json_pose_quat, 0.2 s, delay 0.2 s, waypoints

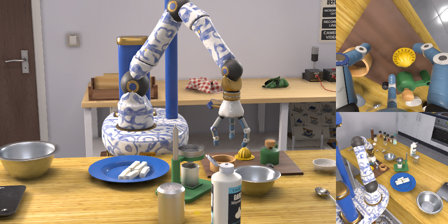R 313 331 78, 0 0 -100, -27 96 0, 92, tips 0 -54 147, 47 27 147, -47 27 147. Base. Camera 2168 -21 641, -97 7 -24, 7 100 -1
{"arm": {"position": [0.313, 0.331, 0.078], "rotation": [0.001, -0.137, 0.991, -0.001], "gripper": 0.092, "thumb": [0.000, -0.054, 0.147], "index": [0.047, 0.027, 0.147], "middle": [-0.047, 0.027, 0.147]}, "base": [0.000, 0.000, 0.000]}

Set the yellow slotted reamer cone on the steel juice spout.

{"arm": {"position": [0.315, 0.351, 0.078], "rotation": [0.001, -0.137, 0.991, 0.000], "gripper": 0.083, "thumb": [0.000, -0.049, 0.147], "index": [0.043, 0.025, 0.147], "middle": [-0.043, 0.025, 0.147]}, "base": [0.000, 0.000, 0.001]}
